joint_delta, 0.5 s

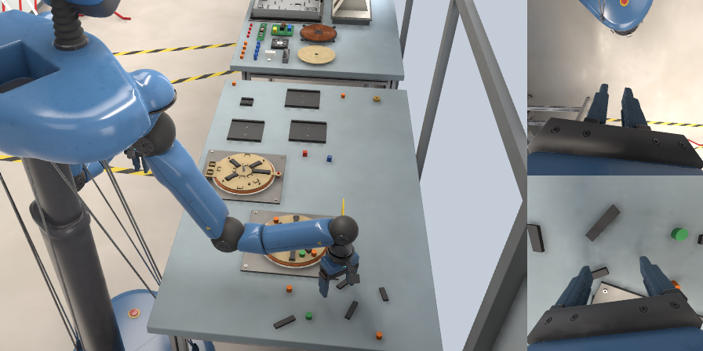R joints 57 23 89 0 -112 -130, 348 -620 901, 0 0 -100, -96 28 0, 78. L joints 16 -18 122 0 -103 15, 310 282 817, 0 0 -100, -52 86 0, 25. Torso joints 695. Base. Camera -508 -1203 2174, 53 54 -65, 71 -70 0

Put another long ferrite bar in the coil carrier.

R495574371565484450500 L499500500500500501500 B500500500
